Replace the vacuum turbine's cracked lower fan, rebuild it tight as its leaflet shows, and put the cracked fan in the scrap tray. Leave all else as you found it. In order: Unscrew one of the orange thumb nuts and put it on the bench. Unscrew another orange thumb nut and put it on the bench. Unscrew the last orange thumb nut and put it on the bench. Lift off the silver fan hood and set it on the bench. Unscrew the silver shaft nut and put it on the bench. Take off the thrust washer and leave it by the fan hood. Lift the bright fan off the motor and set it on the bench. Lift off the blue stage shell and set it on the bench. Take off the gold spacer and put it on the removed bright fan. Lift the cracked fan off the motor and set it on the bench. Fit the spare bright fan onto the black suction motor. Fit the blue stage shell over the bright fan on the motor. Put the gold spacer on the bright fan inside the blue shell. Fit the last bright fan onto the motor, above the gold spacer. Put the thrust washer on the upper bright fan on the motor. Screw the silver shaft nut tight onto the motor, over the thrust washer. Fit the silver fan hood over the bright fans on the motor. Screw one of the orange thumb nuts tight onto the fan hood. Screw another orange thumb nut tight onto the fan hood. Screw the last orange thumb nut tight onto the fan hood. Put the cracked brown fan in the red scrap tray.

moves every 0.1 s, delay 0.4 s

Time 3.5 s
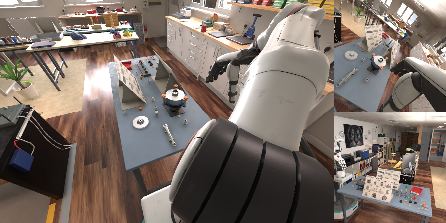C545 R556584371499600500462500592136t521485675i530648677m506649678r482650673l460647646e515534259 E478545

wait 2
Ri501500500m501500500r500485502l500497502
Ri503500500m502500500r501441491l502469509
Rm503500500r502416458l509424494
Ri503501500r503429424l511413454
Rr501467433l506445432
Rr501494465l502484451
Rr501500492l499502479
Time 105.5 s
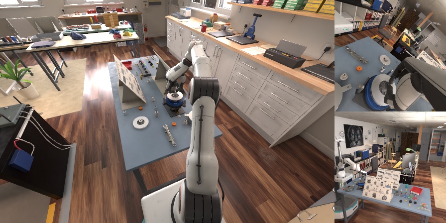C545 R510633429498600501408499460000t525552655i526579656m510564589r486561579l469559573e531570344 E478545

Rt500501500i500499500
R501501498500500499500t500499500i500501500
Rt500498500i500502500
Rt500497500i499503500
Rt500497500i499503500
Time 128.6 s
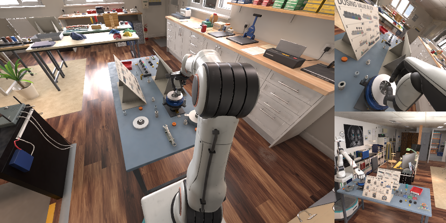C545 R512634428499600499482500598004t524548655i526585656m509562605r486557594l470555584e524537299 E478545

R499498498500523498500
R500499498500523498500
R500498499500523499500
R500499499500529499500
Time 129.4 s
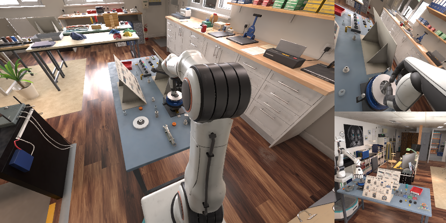C545 R512633427499600500548501587004t524548655i526585656m509562605r486557594l470555584e518537300 E478545

R498501499498543499500
R498501499498540499500
R499500499499539499500
R499500499499535500500
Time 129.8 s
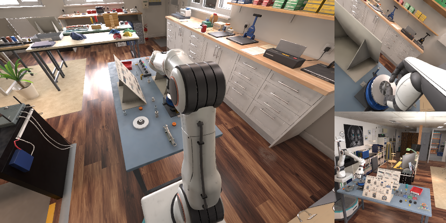C545 R512633427499600501592500540004t524548655i526585656m509562605r486557594l470555584e511544314 E478545

R499501499498530500500
R500501499498527500500
R500501499499527501500
R500501499500518501500
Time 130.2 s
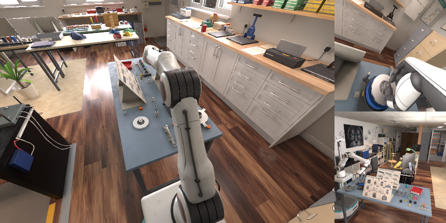C545 R511633427501600501598500480004t524548655i526585656m509562605r486557594l470555584e507558331 E478545

R500502499500507500500
R501500498499502500500
hold
hold
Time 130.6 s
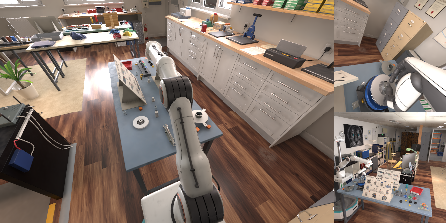C545 R510633427500600500582500443004t524548655i526585656m509562605r486557594l470555584e506570341 E478545

R500500499t500501500
Rt500505500i500496500
hold
Rt500504500i500495500
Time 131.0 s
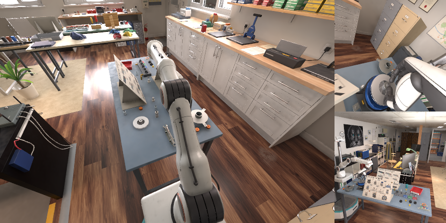C545 R510633427500600499580500441004t524548655i526585656m509562605r486557594l470555584e506571343 E478545

Rt500503500i500495500
Rt500503500
Rt500499500i500499500
Rt501502498i501497498m499500498r500501498l500500499
